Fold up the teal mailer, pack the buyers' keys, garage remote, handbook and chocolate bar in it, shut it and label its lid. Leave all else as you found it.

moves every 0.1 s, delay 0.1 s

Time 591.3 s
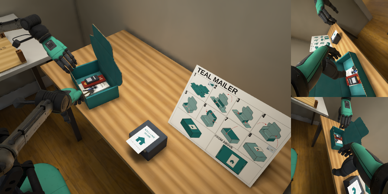C547 R431657378499600508494492600062t515508625i521586626m504586625r488586622l472588609e424588270 L411661447527595519438502578052t514487624i521420625m504419625r487419621l472417609e306636472

hold
hold
hold
R502499498500501500500
R507499496501503500500
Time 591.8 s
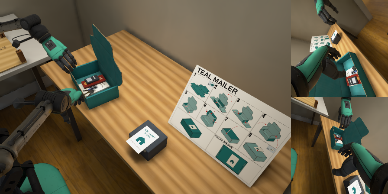C547 R431657378499600508494492600062t515508625i521586626m504586625r488586622l472588609e423588270 L411661446527595519438502578052t514487624i521420625m504419625r487419621l472417609e306635472

R513498494501505500500e496504494
R518498492502507500500e494505491
R522497490502508500500e493507490
R525497489503510501500e492513487
R526498487504511502500e491515487
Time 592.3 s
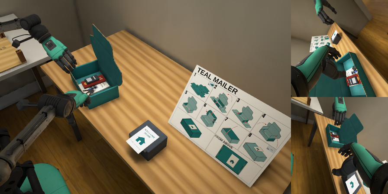C547 R440656375500599511505489599062t515508625i521586626m504586625r488586622l472588609e420592265 L411661446527594519438502578052t514487624i521420625m504419625r487419621l472417609e306635472

R527499487505511502500e491519487
R526500489505511503500e492522488
R524502492506511504500
R520505496506510505500e496529494
R517506501507508505500e497530498
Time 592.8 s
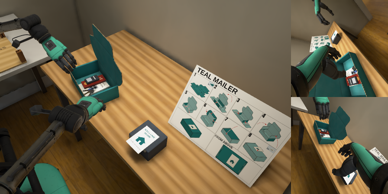C547 R453656370498598521525481595062t515508625i521586626m504586625r488586622l472588609e417604260 L411661446527595519438502578052t514487624i521420625m504419625r487419621l472417609e306636472

R512509506506506506500e501531502 Le500499500
R508509513506504506500e505530507
R504508521506502506500e509530513
R500509526505500506500e511528517
R496507531504498505500e513524520
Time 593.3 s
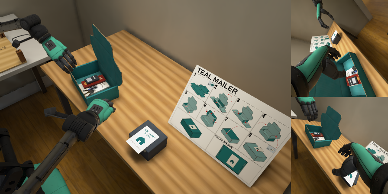C547 R457660374490595531535474590062t515508625i521586626m504586625r488586622l472588609e418617262 L411661446527594519438502578052t514487624i521420625m504419625r487419621l472417609e306636472

R493505533503496503500e515518523
R491505534502495502500e516514525
R490503533501495501500e515510525
R489502531500495501500e514506523
R488501528500495500500e513503523
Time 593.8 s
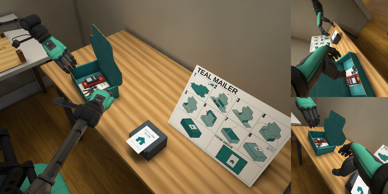C547 R453663392481592534530473591062t515508625i521586626m504586625r488586622l472588609e427627277 L411661446527594519438502578052t514487624i521420625m504419625r487419621l472417609e306635472

R489501525499495499500e512500520
R491500521499495498500e510498518
R493500516499496499500e508498514
R495499511499497499500e506498511
R497500506
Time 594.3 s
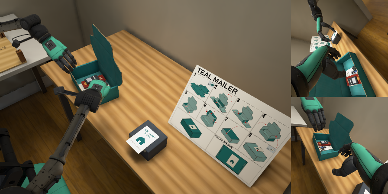C547 R449663402480593531522474594062t515508625i521586626m504586625r488586622l472588609e432627284 L411661446527594519438502578052t514487624i521420625m504419625r487419621l472417609e306635472

hold
R499500500
R499499500
hold
hold
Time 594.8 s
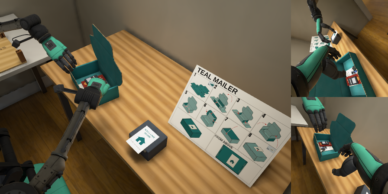C547 R448663404480593530521474594062t515508625i521586626m504586625r488586622l472588609e433627286 L411661446527594519438502578052t514487624i521420625m504419625r487419621l472417609e306635472

Rt500504500i500497500m500496500r500496500l500495500 L500498505498496500500t501495500i500505500m500505500r500504500l500504500
Rt500509500i500492500m500490500r500490500l500490500 L500495511495490500500r500505500l500505500
Rt500511500i500490500m500488500r500488500l500488500 L500490520491481500500t500499500i500501500m500501500
Rt500510500i500490500m500495500r500495500l500496500 L500487527488475499500t500493500i500503500m500501500
Rt500503500m500495500r500495500l500497500 L501485533485470499500t500499500i500501500m500501500
Rt500503500 L500484535485468499500t500495500i500503500
